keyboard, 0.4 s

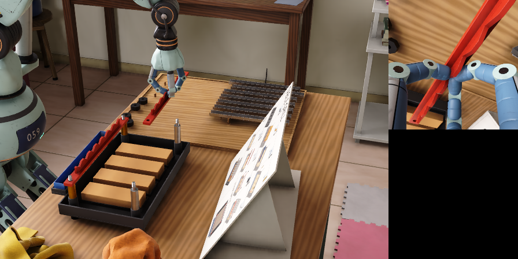R -78 704 1482, 1 100 0, 95 -1 -32, 2, tips 0 -11 132, 7 5 131, -4 5 131. Base. Camera 1585, 0 48 87, 100 1 0

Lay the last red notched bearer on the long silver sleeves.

> a2 r22 s89 q1 z10
